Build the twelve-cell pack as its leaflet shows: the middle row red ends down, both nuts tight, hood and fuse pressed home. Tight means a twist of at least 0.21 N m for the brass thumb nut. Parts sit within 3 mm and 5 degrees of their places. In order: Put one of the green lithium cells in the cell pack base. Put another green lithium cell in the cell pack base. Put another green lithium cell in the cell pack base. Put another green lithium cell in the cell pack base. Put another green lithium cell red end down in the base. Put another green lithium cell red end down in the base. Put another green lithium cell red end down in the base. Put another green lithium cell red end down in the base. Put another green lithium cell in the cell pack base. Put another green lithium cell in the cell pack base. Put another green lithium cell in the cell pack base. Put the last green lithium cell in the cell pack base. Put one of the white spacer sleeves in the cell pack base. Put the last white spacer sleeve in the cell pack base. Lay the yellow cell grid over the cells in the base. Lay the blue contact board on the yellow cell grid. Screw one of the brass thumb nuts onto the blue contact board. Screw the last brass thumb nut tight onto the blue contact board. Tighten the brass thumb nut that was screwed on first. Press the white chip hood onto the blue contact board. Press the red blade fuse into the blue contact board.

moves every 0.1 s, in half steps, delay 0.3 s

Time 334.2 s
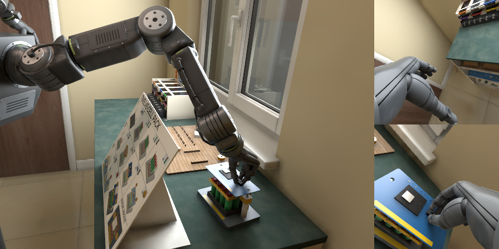C522 R543593399502600499589499546006t512530604i519549605m504549605r491536547l482535543e484503429 L333533541500600500472500404080t513510603i518411604m503410605r489410602l476412586e260480481

R496512499
R496522499
R499522498
hold
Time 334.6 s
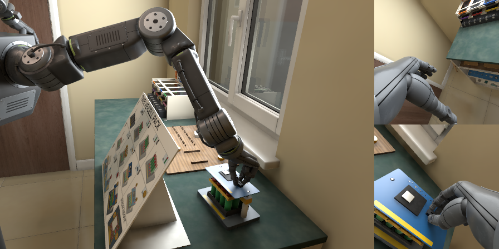C522 R543594399502600499589499546006t512530604i519549605m504549605r491536547l482535543e484504428 L333533542500600500472500404080t513510603i518411604m503410605r489410602l476412586e260480481

hold
hold
R496498499
hold
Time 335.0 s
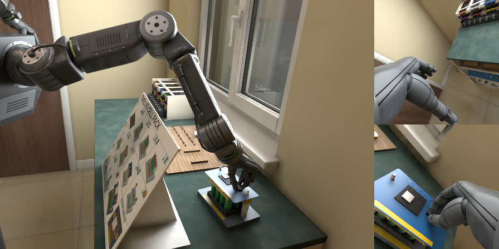C522 R543597399501600499589499546006t512530604i519549605m504549605r491536547l482535543e485506427 L333533541500600500472500404080t513510603i518411604m503410605r489410602l476412586e260480481

Rt500512496i499493498m500494497
Rt500504499i500498499m500498499
R498496499t500499500i500501500m500501500e497494495
Rt500499500i500502500m500501500
Rt500499500i500502500m500502500
Rt500498500i500502500m500502500
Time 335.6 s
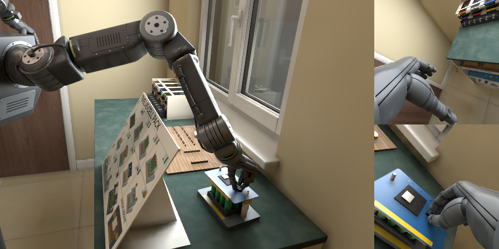C522 R542597399502600499589499546007t512530605i520549605m504549605r491536547l482535543e485506427 L333533541500600500472500404080t513510603i518411604m503410605r489410602l476412586e260480481

Rt500494500i500505500m500505500r500499501l500500501
Rm500505500
Rr500499505l500499503
Rm501502500r500499504l501497504
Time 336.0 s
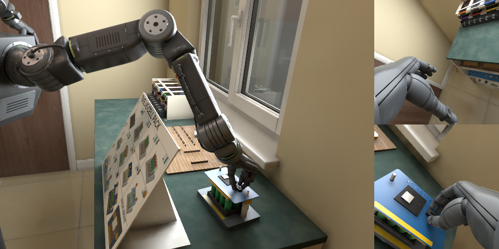C522 R542597399502600499589499546011t512528605i520551605m504551605r491536547l482535543e484505426 L333533541500600500472500404080t513510603i518411604m503410605r489410602l476412586e260481481

R498492499t501499500i500501500l501499505
R498470499t501494500i500507500m501507500r501498503
R498444506t501491500i500509500m500509500
R496434534500496500500i500508500r500500502l500500501
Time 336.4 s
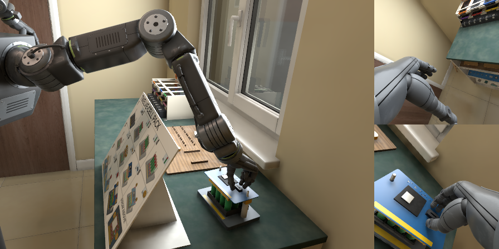C522 R543597399502600499589499546021t512522605i520556605m505556605r491535550l481534545e484505426 L333533542500600500472500404080t513510603i518411604m503410605r489410602l476412586e260481481

R497440568500494500500l500500501
R497460599500490500500r500501501
R496480617500488500500r500500501e473468559
R495496627499486502500r500500501e476476556
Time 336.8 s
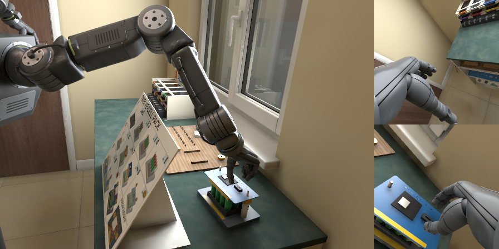C522 R543591401502600500589499546037t513515605i520564605m505564605r492533554l482533549e483502429 L333533541500600500472500404080t513510603i518411604m503410605r489410602l476412586e260481481

R496508630501484502500
R496520630501480502500
R495530627502478501500
R496542624502474501500
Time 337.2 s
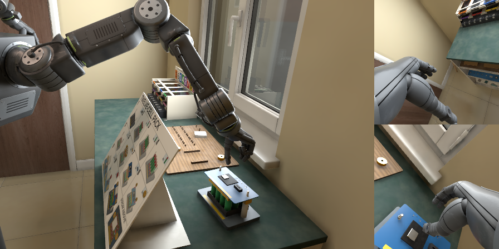C522 R542586418502600499586499552040t513513605i520566605m505565605r492533555l482533550e479496439 L333533542500600500472500404080t513510603i518411604m503410605r489410602l476412586e260480481

R497552622502472501500e501532532
R496558615501472502500e505538526
R496560609502474501500e507544525
R496558601500480500500e507546527
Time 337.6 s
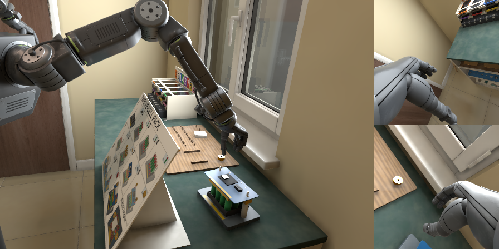C522 R542590436501600499580500560040t513513605i520566605m505565605r492533555l482533550e477497447 L333533542500600500472500404080t513510603i518411604m503410605r489410602l476412586e260480481

R497556593500486500500
R497552582
R498546566502496499500
R496530543502498499500e497534524
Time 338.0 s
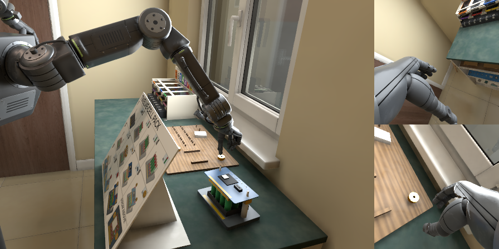C522 R542599455500600500570500571040t513513605i520566605m505565605r492533555l482533550e478504451 L333533542500600500472500404080t513510603i518411604m503410605r489410602l476412586e260480481

hold
R498504508
hold
hold
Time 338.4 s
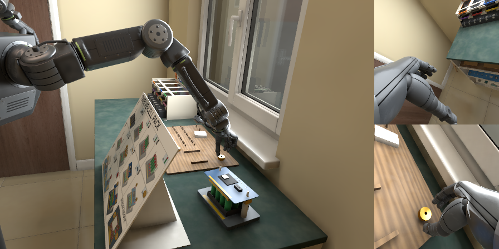C522 R542608468500600500567501574040t513513605i520566605m505565605r492533555l482533550e478511456 L333533542500600500472500404080t513510603i518411604m503410605r489410602l476412586e260480481

hold
R499510498
R497520497e499522510
R497526497e500532515
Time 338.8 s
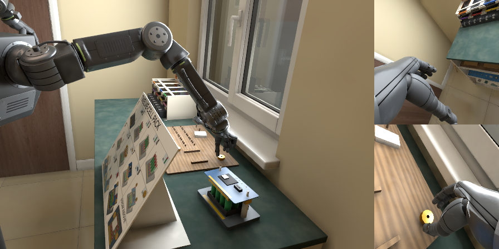C522 R542609470500600500567500574040t513513605i520566605m505565605r492533555l482533550e477512457 L333533542500600500472500404080t513510603i518411604m503410605r489410602l476412586e260480481

R498526499e498532516
R498518499e499524510
Re498514508
hold
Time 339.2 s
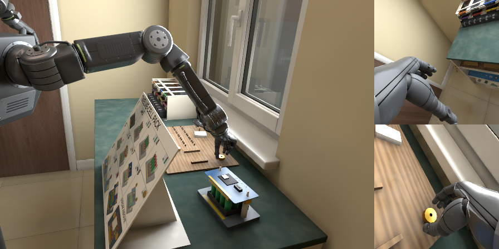C522 R542612469500600500567500574040t513513605i520566605m505565605r492533555l482533550e478515458 L333533542500600500472500404080t513510603i518411604m503410605r489410602l476412586e260480481

hold
hold
Rt500503500i500497500m500497500
Rt500506500i500495500m500495500
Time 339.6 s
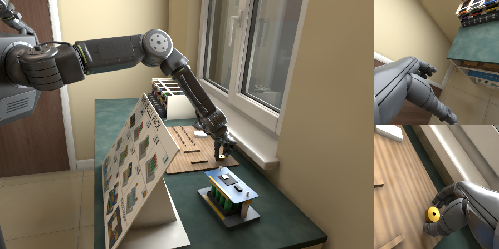C522 R542614469500600500567500574040t513513605i520566605m505565605r492533555l482533550e477517459 L333533542500600500472500404080t513510603i518411604m503410605r489410602l476412586e260481481

Ri500495500m500495500
Rt500505500i500495500m500495500
Rt499505500i500495500m500495500
Rt499505500i500495500m500495500
Rt500506500i500495500m500494500
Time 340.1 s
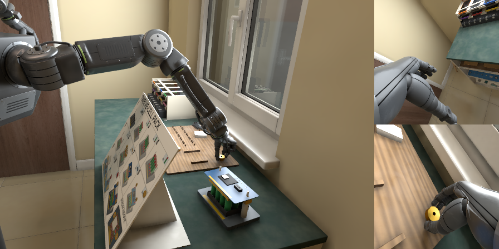C522 R542614469500600500567500574030t513518605i520561605m505560605r492533555l482533550e477518459 L333533542500600500472500404080t513510603i518411604m503410605r489410602l476412586e260481481

Rt500500499m500499500
Rt500506498i500498499m500497498
Rt501512496i499496498m500495497r500500498l500500498
Rt501517496i499495498m500493497
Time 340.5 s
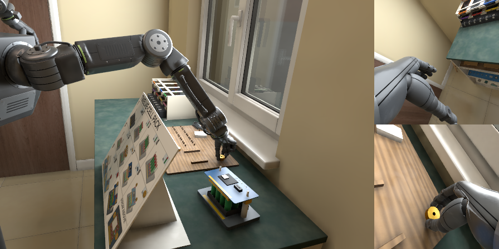C522 R542614469500600500567500574023t513521605i520556606m505556606r492533555l482533550e477517459 L333533542500600500472500404080t513510603i518411604m503410605r489410602l476412586e260481481

Rt501515496i499494498r500500497l501500498
Rl501501498
Rr500500498
Rr500500498l500500498
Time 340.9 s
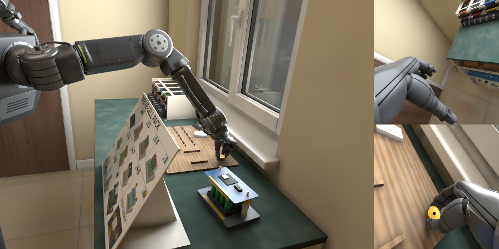C522 R542614469500600500567500574021t513523604i520556605m505556605r492533553l482533548e477518459 L333533542500600500472500404080t513510603i518411604m503410605r489410602l476412586e260481481

hold
Rr500500498l500500498
R498496499
R498480499e494498513
R499462498r500501498l500501498e483486522
R497436489
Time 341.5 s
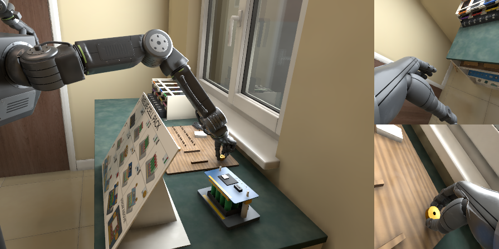C522 R542614469500600500567500574021t513523604i520556605m505556605r492533550l482534545e477518459 L333533542500600500472500404080t513510603i518411604m503410605r489410602l476412586e260481481

R494416477
R490402454500498500500
R485400429r499501500
R480410401e494432469
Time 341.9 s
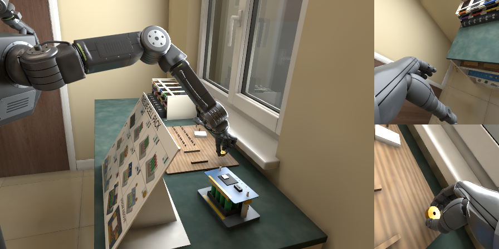C522 R542608469500600500567500574021t513523604i520556605m505556605r492534548l482535543e476515461 L333533542500600500472500404080t513510603i518411604m503410605r489410602l476412586e260480481

R479424384499498502500e502442457
R476444371499498502500e511456447
R474464364499496502500r500501499
R473484361
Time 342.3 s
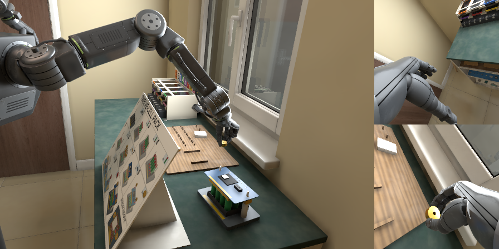C522 R540593458501600500566499575021t513523604i520556605m505556605r491535547l482535543e473504460 L333533542500600500472500404080t513510603i518411604m503410605r489410602l476412586e260480481

R474500366e530498430
R477510383e528502431
R479516405499498502500
R486514438
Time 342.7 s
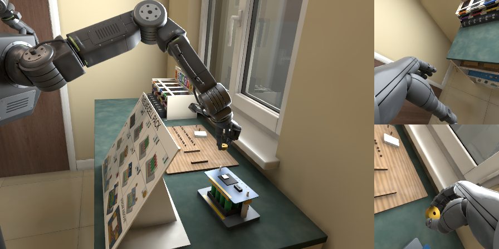C522 R536587436500600500565500576021t513523604i520556605m505556605r491536547l482535543e475499451 L333533541500600500472500404080t513510603i518411604m503410605r489410602l476412586e260480481

R491508466
hold
hold
hold
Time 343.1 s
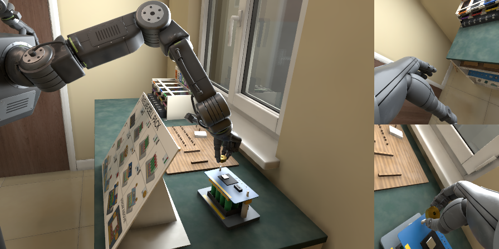C522 R534590422499600500564500577021t513523604i520556605m505556605r491536547l482535542e479500442 L333533541500600500472500404080t513510603i518411604m503410605r489410602l476412586e260481481

hold
R496506499501500498500
R496514499501500496500
R496518499
R498520499
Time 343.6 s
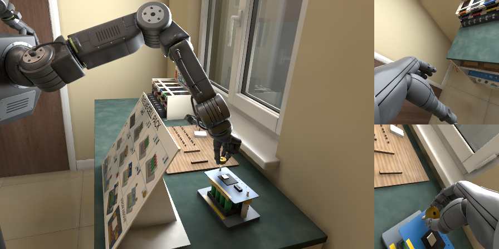C522 R533590421499600500564501577021t513523604i520556605m505556605r491536547l482535542e480500441 L333533542500600500472500404080t513510603i518411604m503410605r489410602l476412586e260481481

R498520499
R498520499500504500500
R498514499500516500500
R498506499500530500500
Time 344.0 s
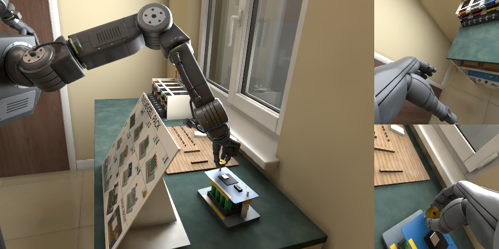C522 R533592421501600500564500577021t513523604i520556605m505556605r491536547l482535542e481501440 L333533542500600500472500404080t513510603i518411604m503410605r489410602l476412586e260481481

R498500499501542498500
R498498499501548498500
R498498499500550500500e486480521
R498500499500548500500
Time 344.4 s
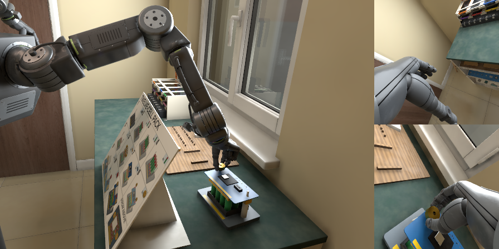C522 R533596421500600500569500572021t513523604i520556605m505556605r491536547l482535542e481502440 L333533541500600500472500404080t513510603i518411604m503410605r489410602l476412586e260481481

R498498499500534500500t502509498i500496499m500495498
R499498498500520500500t503511497
Rt503510498
hold
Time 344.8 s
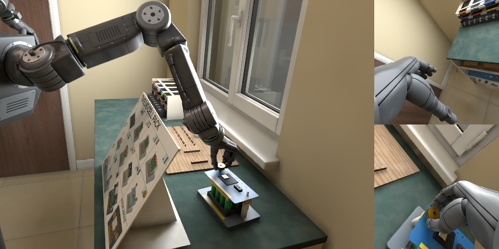C522 R533596421501600500586499551021t511523604i520556605m506556605r491536547l482535542e479499444 L333533542500600500472500404080t513510603i518411604m503410605r489410602l476412586e260480481

hold
Rt502507499i499497500m499496499
R501496498499500502500t501502500i500499500m500499500
Rt500499500i500501500m500501500
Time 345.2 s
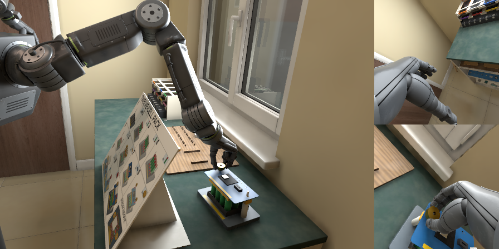C522 R533596421501600500590499544021t512522604i521556605m506556605r491536547l482535542e478499445 L333533542500600500472500404080t513510603i518411604m503410605r489410602l476412586e260480481

R498496499t500499500
R493496509t500499500i500502500m500502500
R487498517t500498500i500503500m500503500
R476498520t500497500m500503500
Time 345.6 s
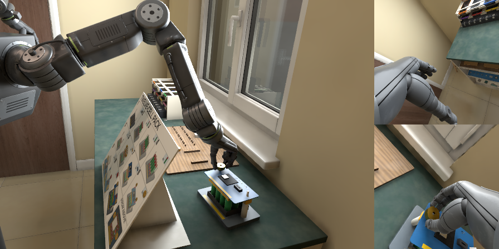C522 R533595421500600500590500544023t512521605i521556605m505557605r491536547l482535542e478499445 L333533542500600500472500404080t513510603i518411604m503410605r489410602l476412586e260480481

R468498510i500501500
R490498470i500501500r500500503l500499503
R519500435
R543500444e525520455
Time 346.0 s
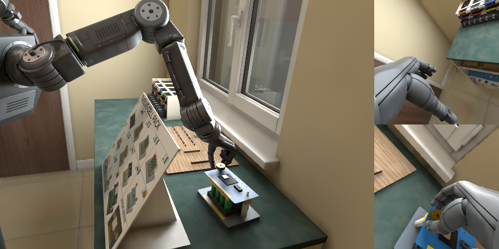C522 R531595424500600500590500543029t512518605i521560605m506560605r491536547l482535542e477498446 L333533542500600500472500404080t513510603i518411604m503410605r489410602l476412586e260480481

R547500480m500495499r500499501
R523498529i498496500
R490498566i499499500m499500500r500500502l500500501
R459496557t501500500m500501500r500500503
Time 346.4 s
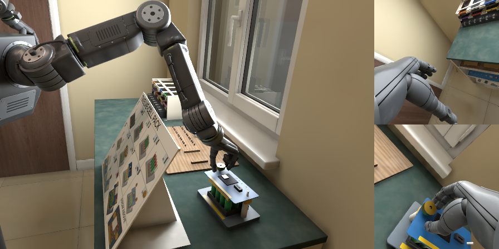C522 R533595418500600500590500544033t512517605i522564606m506562605r491536550l482534545e479499443 L333533542500600500472500404080t513510603i518411604m503410605r489410602l476412586e260480481

R446496522m500501500r500500502l500500501
R472498467t505505499r500500502l500500501
R509500426i500501500l500500501e523516455
R538500438t500501500l500500501e526520453
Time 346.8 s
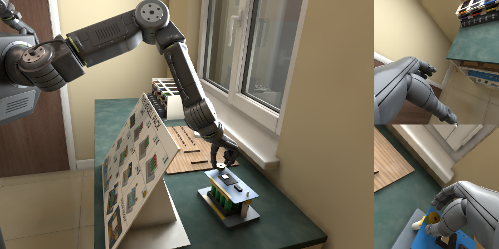C522 R533595425500600500590500544033t510515605i520560605m505561605r492535552l481534546e477498446 L333533542500600500472500404080t513510603i518411604m503410605r489410602l476412586e260480481

R548500478m499496499r500499501l500500501e516516473
R522500531i499497500
R490498566l501500501
R457496556r500500501l501499502
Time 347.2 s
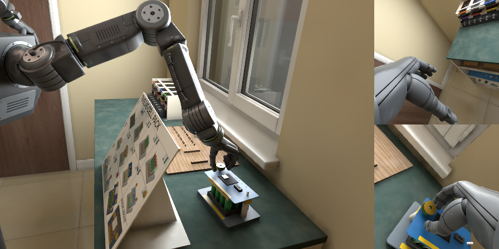C522 R533595418500600500590500544033t513518604i521564606m506562605r491535554l481534547e479499443 L333533542500600500472500404080t513510603i518411604m503410605r489410602l476412586e260480481

R446496522
R472498467t505505500r500500501
R509500426t502501500e523514457
R538500440e526520453
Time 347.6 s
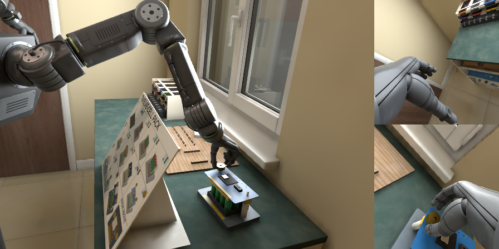C522 R533595424500600499590500544033t510515605i520561606m505561605r492534555l482533549e477498446 L333533542500600500472500404080t513510603i518411604m503410605r489410602l476412586e260480481

R548500478t499500500
R522500531t499500500
R490498566
R457496556
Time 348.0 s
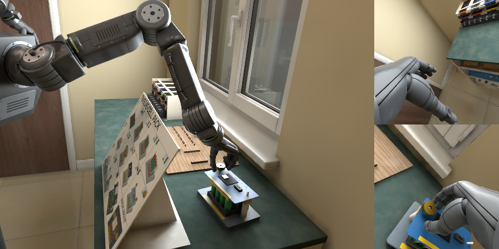C522 R533595418500600500590500544033t513518605i521564606m505562605r492534555l482533550e479499443 L333533542500600500472500404080t513510603i518411604m503410605r489410602l476412586e260480481

R446496522t504503500
R472498467t506505500
R509500426t502502500e523514455
R538500438
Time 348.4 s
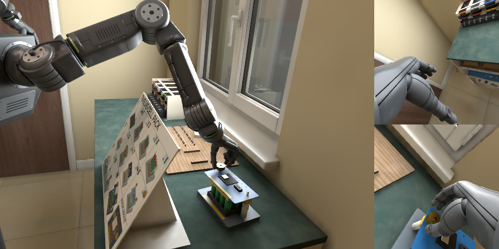C522 R533595424500600499590500544034t510515605i520561606m505561605r492534556l482533550e477498446 L333533542500600500472500404080t513510603i518411604m503410605r489410602l476412586e260480481

R548500478t499500500
R522500531
R489498568
R457496556
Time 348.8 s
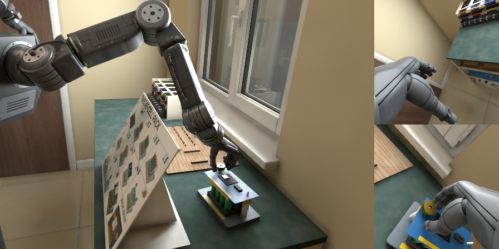C522 R534595417500600500590500544031t513518605i520562606m505561605r492534556l482533550e479499443 L333533541500600500472500404080t513510603i518411604m503410605r489410602l476412586e260480481

R446496522t504502500
R472498467t505505500e502496484
R509500426t502502500
R538502438
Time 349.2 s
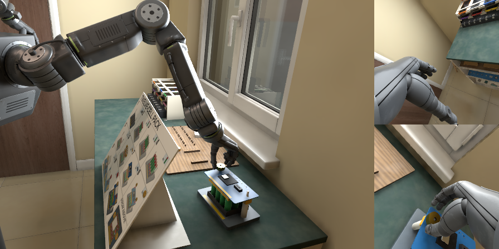C522 R533595425500600499590500544033t510515605i520561606m505561605r492534556l482533550e477498446 L333533542500600500472500404080t513510603i518411604m503410605r489410602l476412586e261480481

R546500478
R522498531
R489498568
R457496556
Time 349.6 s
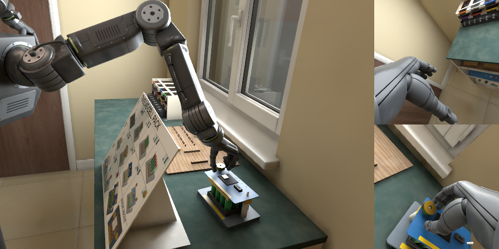C522 R533595418500600500590500544032t513518605i521564606m505562605r492534556l482533550e479499443 L333533542500600500472500404080t513510603i518411604m503410605r489410602l476412586e260481481

R446498522e482476520
R472498467t504505499e504494485
R509500426t501501500
R538500438
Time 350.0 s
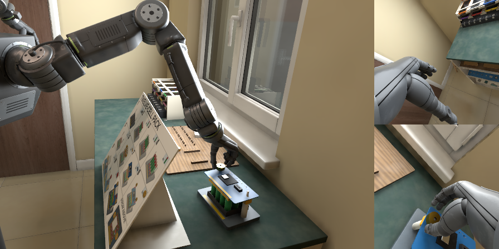C522 R533596425500600499590500544033t511515605i520561606m505561605r492534556l482533550e477499446 L333533542500600500472500404080t513510603i518411604m503410605r489410602l476412586e261481481

R548500478
R522500531m500499500
R490498566
R457496556
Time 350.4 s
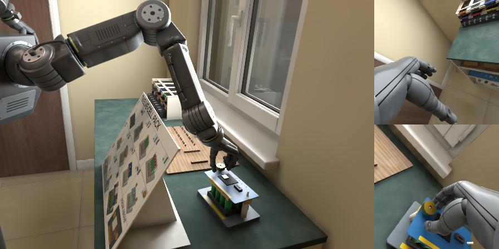C522 R534596417500600500590500544032t513518605i520563606m505561605r492534556l482533550e479499443 L333533541500600500472500404080t513510603i518411604m503410605r489410602l476412586e260480481

R445496524e481478522
R472498467t504505499
R509500426t501502499
R538500438
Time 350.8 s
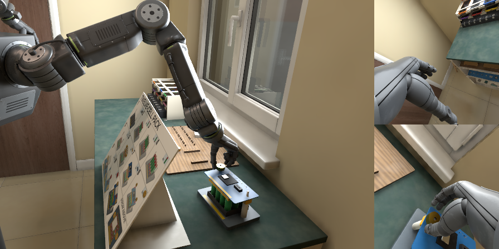C522 R533596425500600499590500544034t511515605i520561606m505561605r492534556l482533550e478499446 L333533542500600500472500404080t513510603i518411604m503410605r489410602l476412586e260480481

R548500478
R522500531
R490498566
R457496556e476476535
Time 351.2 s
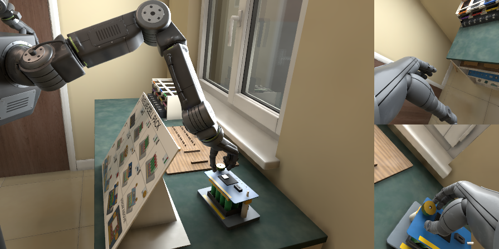C522 R534596417500600500590500544031t513518604i520563606m505561605r492534556l482533550e479499443 L333533541500600500472500404080t513510603i518411604m503410605r489410602l476412586e260480481

R445496524
R472498467t504505500
R509500426t501501500
R538502438
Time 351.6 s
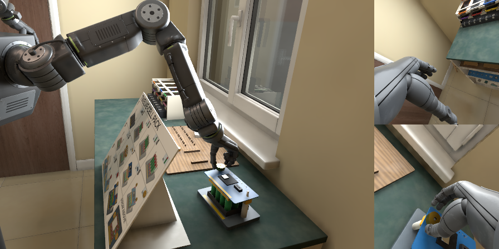C522 R533596424500600499590500544033t511515604i520561606m505561605r492534556l482533550e478499446 L333533542500600500472500404080t513510603i518411604m503410605r489410602l476412586e260480481

R548500478
R522500531
R490498566e481484532
R457496556
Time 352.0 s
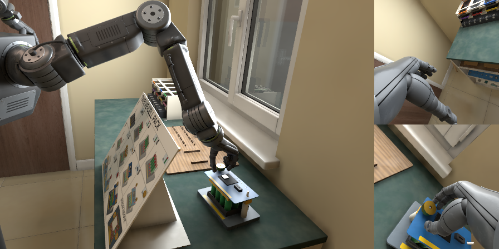C522 R534596417500600500590500544032t513518604i520562606m505561605r492534556l482533550e479499443 L333533541500600500472500404080t513510603i518411604m503410605r489410602l476412586e260480481

R445496524
R472498467t504505500
R509500426
R538500438t500501500
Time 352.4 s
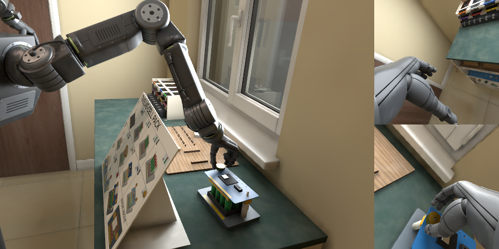C522 R534596424500600499590500544035t509513604i520561606m505561605r492534556l482533550e478498446 L333533541500600500472500404080t513510603i518411604m503410605r489410602l476412586e260481481

R548500478
R522498531e498498508
R492498566
R472496554
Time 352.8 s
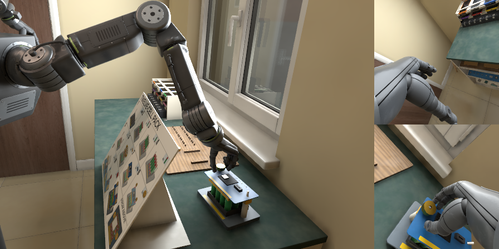C522 R534596417500600500590500544031t513518604i520562606m505561605r492534556l482533550e479499443 L333533541500600500472500404080t513510603i518411604m503410605r489410602l476412586e260481481

R469498522
R479498502t506506500
R488500492t503504500
Rt500501500
